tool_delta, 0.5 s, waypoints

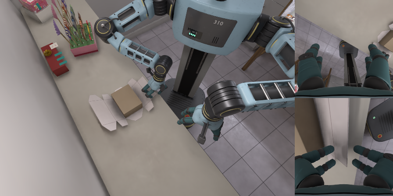R 13 792 405, -21 97 -15, 80 26 54, 38, tips 19 -27 112, 19 27 112, -19 27 112, -19 -27 112. L 173 560 159, 0 100 0, -90 0 44, 112, tips 19 66 131, 19 -66 131, -19 -66 131, -19 66 131. Base. Camera 1680, -2 90 43, 100 2 0

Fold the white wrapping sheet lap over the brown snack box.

R533431475500501500499t500500500i500501500m500500500r500500500 L500500500500500500500 B500500500
